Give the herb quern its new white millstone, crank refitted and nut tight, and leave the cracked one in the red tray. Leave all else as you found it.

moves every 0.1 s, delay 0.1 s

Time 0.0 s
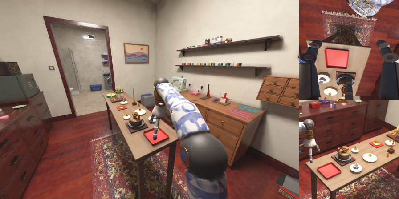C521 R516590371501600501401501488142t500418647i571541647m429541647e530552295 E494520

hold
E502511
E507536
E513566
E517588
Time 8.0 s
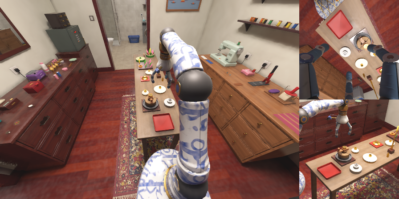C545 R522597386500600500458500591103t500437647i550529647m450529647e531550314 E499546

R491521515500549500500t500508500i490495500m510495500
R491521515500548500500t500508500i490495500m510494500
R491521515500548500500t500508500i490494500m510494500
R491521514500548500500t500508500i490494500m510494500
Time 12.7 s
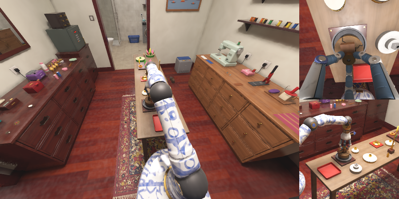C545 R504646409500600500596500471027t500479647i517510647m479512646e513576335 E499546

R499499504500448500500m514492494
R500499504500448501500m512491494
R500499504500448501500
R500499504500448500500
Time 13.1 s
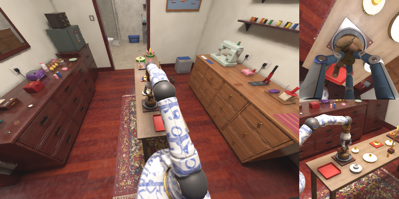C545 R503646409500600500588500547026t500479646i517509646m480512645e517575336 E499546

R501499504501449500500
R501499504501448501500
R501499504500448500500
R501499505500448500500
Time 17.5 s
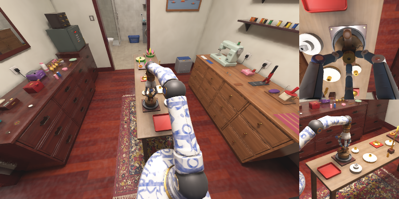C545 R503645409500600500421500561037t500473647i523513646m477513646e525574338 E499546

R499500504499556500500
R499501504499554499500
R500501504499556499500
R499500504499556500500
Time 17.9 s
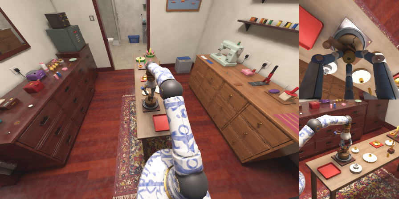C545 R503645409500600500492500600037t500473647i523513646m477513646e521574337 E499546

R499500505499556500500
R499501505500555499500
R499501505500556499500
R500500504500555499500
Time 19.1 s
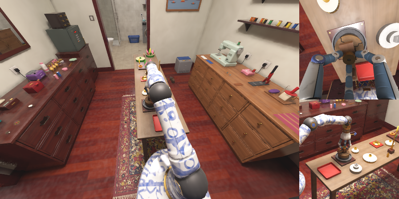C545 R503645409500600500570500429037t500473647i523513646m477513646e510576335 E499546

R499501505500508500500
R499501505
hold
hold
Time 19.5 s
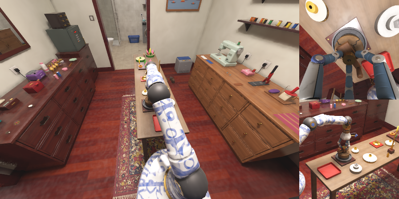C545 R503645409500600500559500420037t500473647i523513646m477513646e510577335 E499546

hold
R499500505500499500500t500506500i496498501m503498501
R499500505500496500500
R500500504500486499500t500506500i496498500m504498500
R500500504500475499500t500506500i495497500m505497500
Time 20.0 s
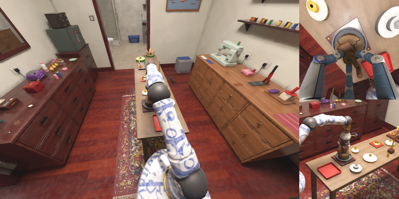C545 R503645409499600500562500421032t500477647i521512647m479512647e510576335 E499546

R499500504500461500500t500501499i494497499m501500499
R499500504500450501500t500504498i497498498m504498498
R499501504500445501500t500509496i491494495m511495495
R499500504500445500500t500515494i486491492m517491492
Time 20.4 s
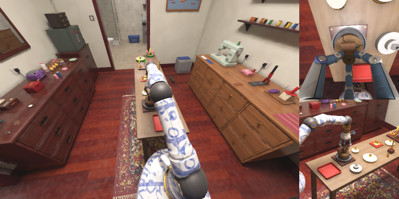C545 R503645409500600500597500475029t500478647i518511647m479511647e513575335 E499546

R499500504501444500500t500516493i484490491m518491491
R499500504500445501500
R500499504500444501500m516489492
R500499504500445500500
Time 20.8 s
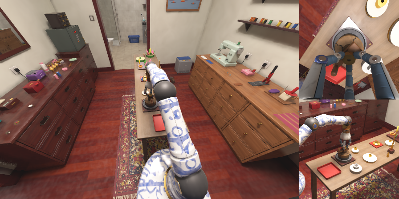C545 R503646409500600500583500556026t500479647i518510646m481512646e517575336 E499546

R500499504501445500500
R500499505500445501500
R500499504500444501500
R500499505500444500500
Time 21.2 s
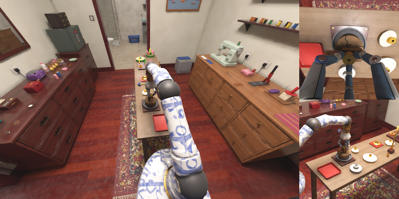C545 R503646409500600500525500597026t500479647i517510646m481511646e520574337 E499546

R500499505501444500500
R500499505501444501500
R500499505500444501500
R500499505500445500500
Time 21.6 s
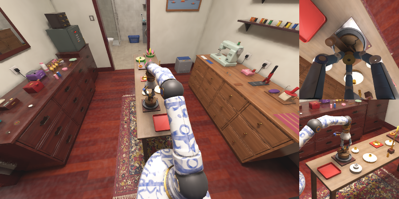C545 R503646409500600500436500577026t500479647i518510646m481511646e525574338 E499546

R500499505501444501500
R499499505501445501500m515488492
R499498505500444500500
R499498506500443500500
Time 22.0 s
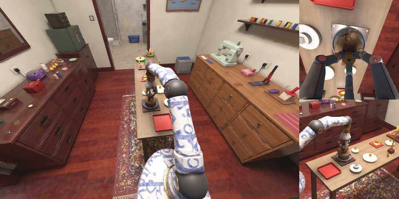C545 R503646409500600500400500504026t500479647i518510646m481511647e529575339 E499546

R499498506501445501500
R499498506501444501500
R499498505501444501500
R499498505500444501500
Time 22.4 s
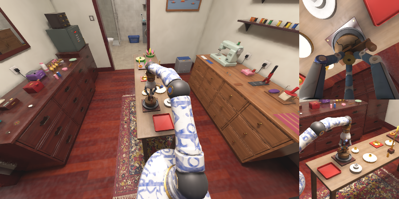C545 R503646409500600500423500437026t500479647i518511646m481511647e531576340 E499546

R498498505500444501500
R498498505501446501500
R498498505501451501500
R498498505501458501500
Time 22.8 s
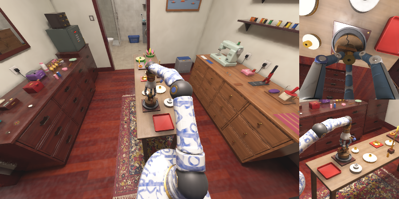C545 R504646409500600500504500400027t500479647i517511646m480511647e536578341 E499546

R498498505500476501500
R499498505500492500500
R498498505500499500500i485489492m516487491
hold
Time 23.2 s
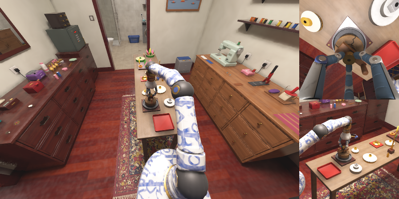C545 R504646409500600500534500406026t500479647i517511646m480511647e536579341 E499546

Rt500511496i489491494m512490494
R499496504500502501500t500504498i496497498m504497498
R499495504500506501500t500499500i501500500m499500500
R498496505500515500500t500499500i501501500m499501500
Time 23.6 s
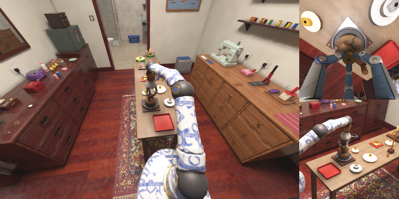C545 R504645409500600500530500405029t500478647i518511647m479512647e537578341 E499546

R498498504500525500500t500498500i501501500m499500500
R499500504499539500500t500498500i501502500m498501500
R499501504499550500500t500496500i502502499m497502500
R499501505499554500500i502502499m498501500
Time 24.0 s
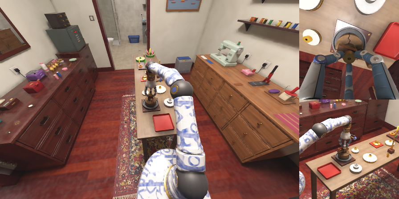C545 R503644409500600500476500403034t500476647i521513647m477513647e534577340 E499546

R500500504499556500500
R499500504499556500500i501500500m500500499
R499501504499556499500
R499501505499555499500
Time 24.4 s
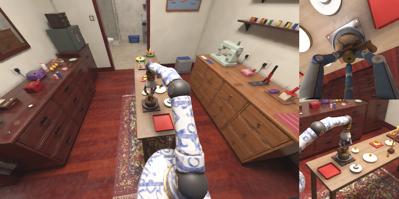C545 R503645409500600500412500452037t500474647i522514646m477513647e530575339 E499546

R499500505499556500500
R499500504499556500500
R499501504499555500500
R499501504499555500500
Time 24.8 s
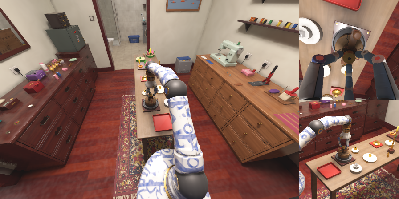C545 R503644409500600500406500534037t500474647i522514646m477513646e527574338 E499546

R499501505499555500500i501500500
R499500505499556499500
R499500504499555499500
R499501504500555499500
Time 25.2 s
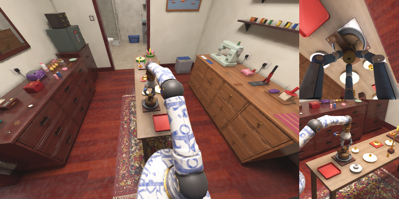C545 R503644409500600500462500593037t500474647i523514646m477513646e523574337 E499546

R500501505500555499500
R499500505499555500500
R499500504499556500500
R500501504500556499500
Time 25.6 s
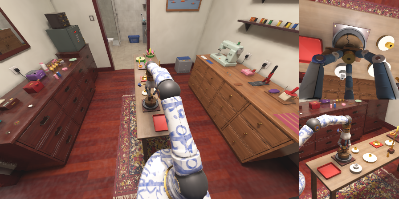C545 R503644409500600500543500590037t500474647i523514647m477513646e519574336 E499546

R499501504500555499500
R499500505500556500500
R499501505499556500500
R500501505499556499500
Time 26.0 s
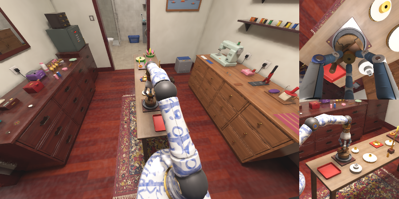C545 R503644409499600500596501528038t500474647i523514647m477513646e515575336 E499546

R500501505500555499500
R499501504500555499500
R499501504499554499500
R499502505499549499500
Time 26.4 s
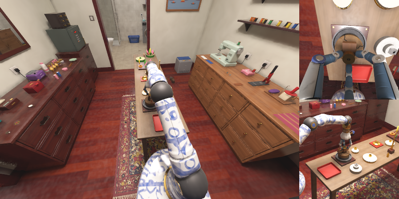C545 R503645409500600500590500457038t500474647i523514647m477513646e512575335 E499546

R499502505500541499500
R499501504500524500500
hold
hold
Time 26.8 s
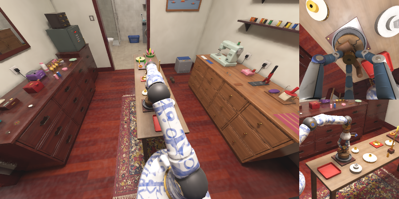C545 R503645409500600500559500420038t500474647i523514647m477513646e510576335 E499546

R499500505500500499500
hold
hold
R499501504500498500500t500504499i498499500m502499500
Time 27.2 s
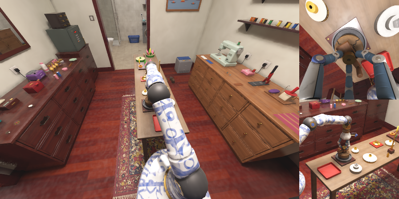C545 R503645409500600500559500419038t500474647i523514647m477513646e510577335 E499546

R499501504500495500500t500506499i496498500m504498500
R499500505500486500500t500506500
R499500505500476500500t500505500i496497500m504498500
R499500504500462500500t500499500i496497500m501500500
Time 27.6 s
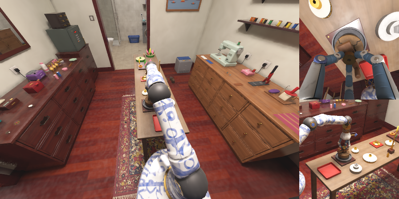C545 R503645409500600500575500434030t500478647i520512647m479511647e511576335 E499546

R500500504500450500500i498499500m500501500
R500500504500446501500t500507497i495497497m507497497
R499500504500444501500t500514495i490494494m513493494
R498500504501444500500t500518493i486490492m517490492
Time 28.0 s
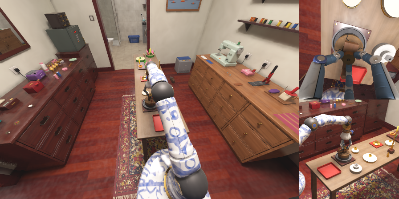C545 R503645409500600500600500506028t500478647i518512646m481511646e514575335 E499546

R499500504501444500500i486489492
R500499505500444501500
R500499505500444501500t500514494i486488492m514491493
R499499505500444500500
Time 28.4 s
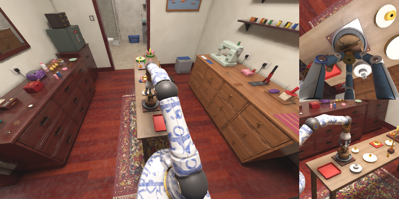C545 R503645409500600500562500578026t500479647i518512646m482511646e518574336 E499546

R499499504501444500500
R499499504500444501500
R499499504500444501500
R499499505500444500500i487487492m513490493
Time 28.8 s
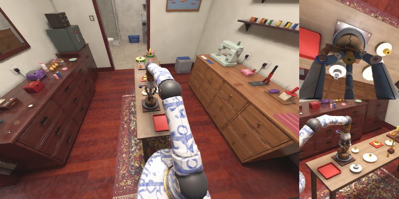C545 R503645409500600500484500599026t500479647i518512646m482511646e522574337 E499546

R499499504501444501500
R499499504500444501500
R499499504500444501500
R499499505501444501500
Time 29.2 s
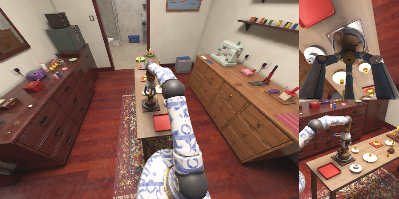C545 R503645409500600500416500554027t500479647i518512646m482511646e526575338 E499546

R499499504501444501500
R499498504501444500500
R499498505500445500500
R499498504500444501500
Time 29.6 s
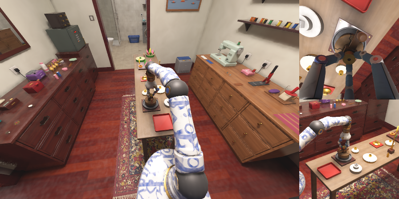C545 R503645409500600500404500473027t500479647i518512646m482511646e529575339 E499546

R500498505500444501500i487486492
R500498505501444501500
R499498505501445501500
R499498505501444501500
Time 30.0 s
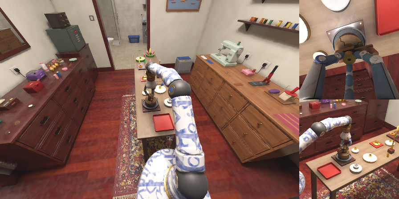C545 R503645409500600500455500411027t500479647i519511646m482511646e533577340 E499546

R500498505501445501500
R500498505501450501500
R500498505500458500500
R499498505500475500500t500515493i487486491m512489493
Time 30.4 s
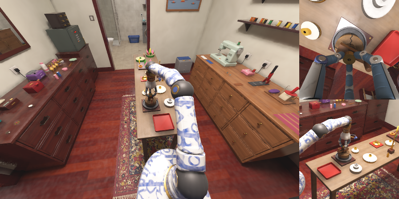C545 R503645409500600500520500402027t500479647i518511646m482511646e536578341 E499546

hold
hold
hold
R500496505500503501500t500508497i493493496m506494497
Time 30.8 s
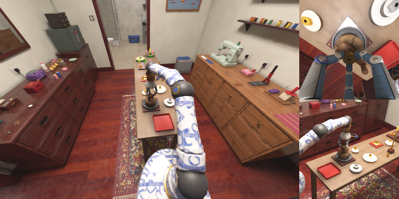C545 R503645409500600500534500406027t500479647i518511646m482511646e536578341 E499546

R500496505500506500500t500499500i499500500m501500500
R499496505500515500500i501500500m499500500
R499497505500526500500t500498500i501501500m499500500
R500499505499539500500i502501499m498500499
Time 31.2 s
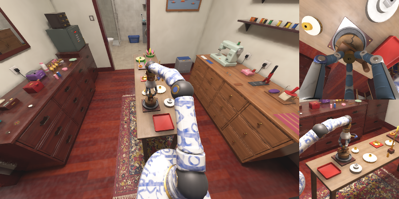C545 R503644409500600500513500401031t500477647i520512647m480512647e535578341 E499546

R499500505499550500500t500498499m498501499
R499501505499554500500t500497500i503501500m498501499
R499501504499555500500i502501500m499501500
R499501504499556500500t500498500i501500500m499500500
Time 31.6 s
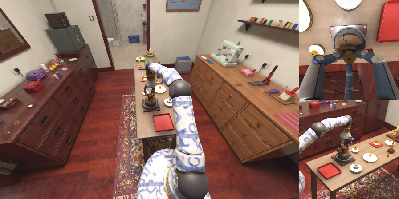C545 R503644409500600500439500421036t500474647i522513646m478513646e532576340 E499546

R499500504499556500500
R499500504499555500500
R499501504499555500500
R499501504499555499500
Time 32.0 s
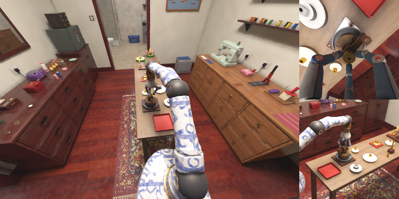C545 R503644409500600500400500493037t500473647i523513646m478513646e529575339 E499546

R499501505499555499500
R499500505499556500500
R499500504499555500500
R499500504499555500500
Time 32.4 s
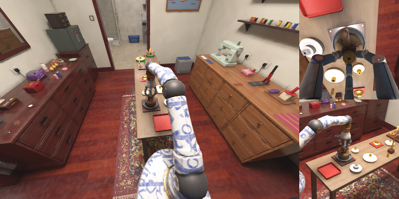C545 R503644409500600500428500569037t500473647i523513646m478513646e525574338 E499546

R499501505499555499500
R499501505499555499500
R499501504500555499500
R499500504500556499500
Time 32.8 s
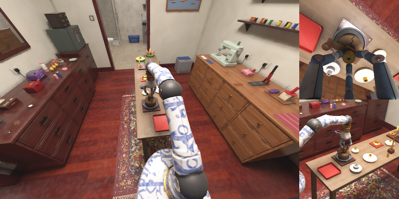C545 R503644409500600500502500600037t500473647i523513646m478513646e521574337 E499546

R500500504500556500500
R500501505500555500500
R499500505499555500500
R499501505499555499500
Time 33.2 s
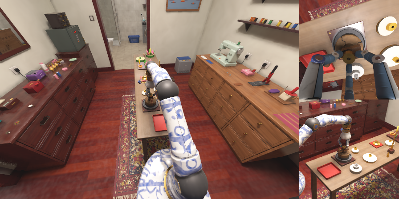C545 R503644409500600500576500565037t500473647i523513646m478513646e517574336 E499546

R499501505499555499500
R499501504500556499500
R500501504500556499500
R499501504500556499500
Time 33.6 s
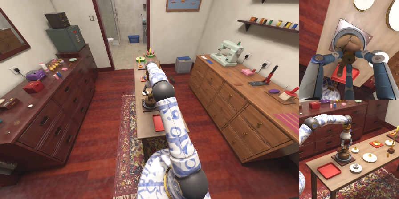C545 R503644409500600500600500497037t500473647i523513646m478513646e514575335 E499546

R499501505499554500500
R499502505499549500500
R500502505500540499500
R499501504500524499500
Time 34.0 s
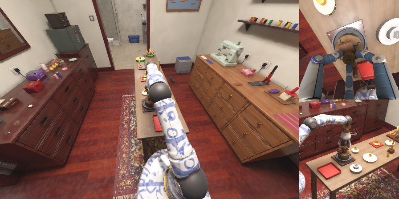C545 R503645409500600500565500424037t500473647i523513646m478513646e510576335 E499546

hold
hold
hold
R499500505500498500500t500503500i498499500m501499500
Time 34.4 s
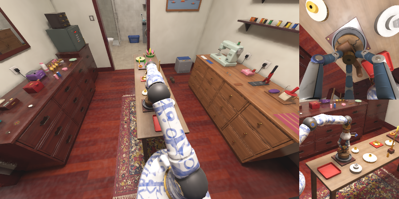C545 R503645409500600500559500420037t500473647i523513646m478513646e510576335 E499546

R499500505500495500500t500505500i496498500m503498500
R499500505500487500500t500505500
R499500504500476500500t500505500i496498500m503498500
R499501504500461500500t500501500i496498500m499501500
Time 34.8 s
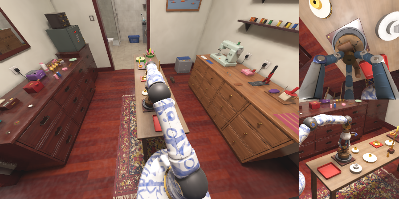C545 R503645409500600500571500429031t500477647i520512646m479512646e510576335 E499546

R499500504501450500500t500503499i498498499m502499499
R499500505501445500500t500508496i493494496m508496496
R499500504500445500500t500513494i487490492m516492493
R499500504500444500500t500514494i485490492m517491492
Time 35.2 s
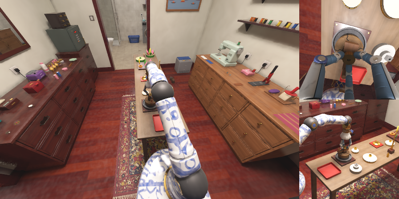C545 R503645409500600500600500506027t500479646i518511646m480511646e514575335 E499546

R500500504500444501500
R500499504500444501500i486491493m515491493
R499499504500445500500m514491493
R499499504500445500500
